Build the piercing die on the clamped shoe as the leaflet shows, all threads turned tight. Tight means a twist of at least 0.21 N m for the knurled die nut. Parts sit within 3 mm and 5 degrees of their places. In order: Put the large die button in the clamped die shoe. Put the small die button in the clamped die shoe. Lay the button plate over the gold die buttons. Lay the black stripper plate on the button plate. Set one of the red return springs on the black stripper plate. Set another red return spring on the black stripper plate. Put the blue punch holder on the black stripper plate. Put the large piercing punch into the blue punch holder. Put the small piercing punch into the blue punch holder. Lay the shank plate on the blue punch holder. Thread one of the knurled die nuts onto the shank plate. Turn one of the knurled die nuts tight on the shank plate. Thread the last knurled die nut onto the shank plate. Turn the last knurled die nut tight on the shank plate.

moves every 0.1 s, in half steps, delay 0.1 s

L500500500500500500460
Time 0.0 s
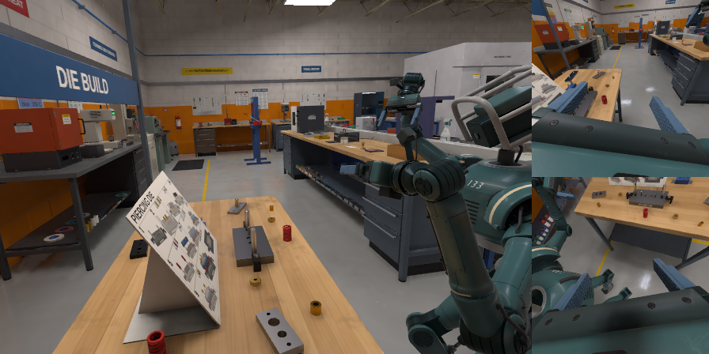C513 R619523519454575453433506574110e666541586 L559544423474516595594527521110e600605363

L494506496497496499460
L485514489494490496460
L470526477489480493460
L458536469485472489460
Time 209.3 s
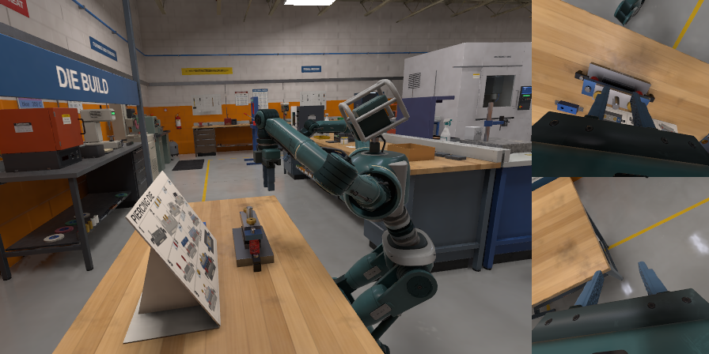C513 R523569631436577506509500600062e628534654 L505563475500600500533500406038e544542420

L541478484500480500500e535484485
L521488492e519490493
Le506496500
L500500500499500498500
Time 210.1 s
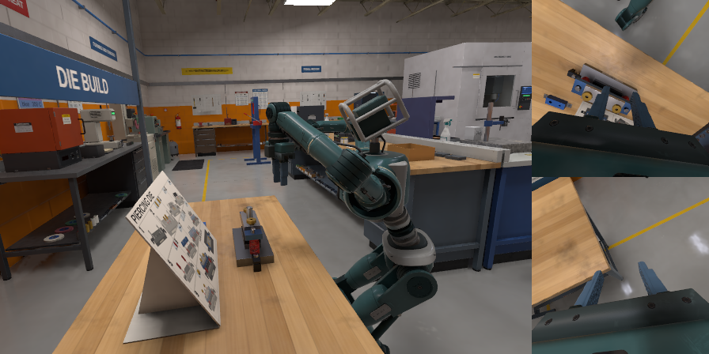C513 R523569631436577506509500600062e628534654 L511560473500600500542500409038e548540418

hold
hold
hold
hold
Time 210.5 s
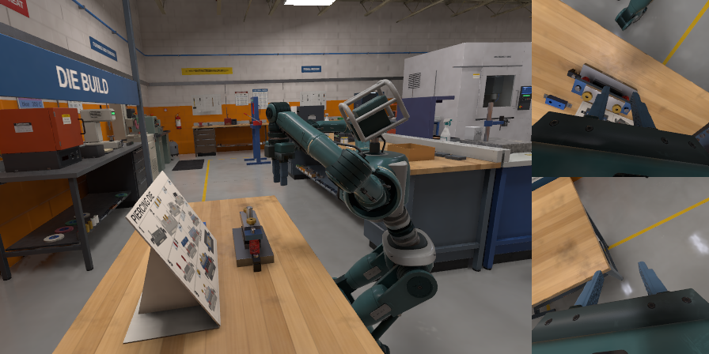C513 R523569631436577506509500600062e628534654 L510560473500600500541500409038e548540418

hold
hold
hold
hold
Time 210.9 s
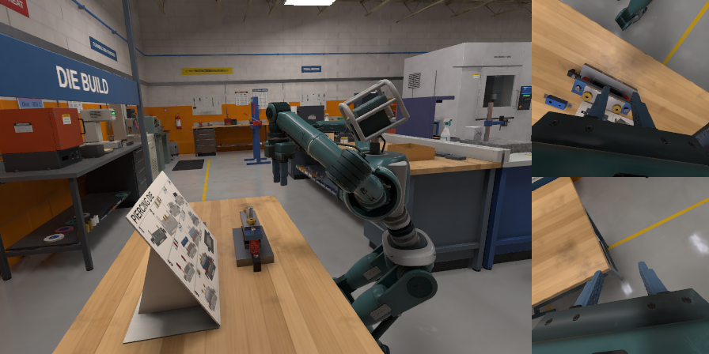C513 R523569631436577506509500600062e628534654 L510560473500600500541500409038e548540418

done
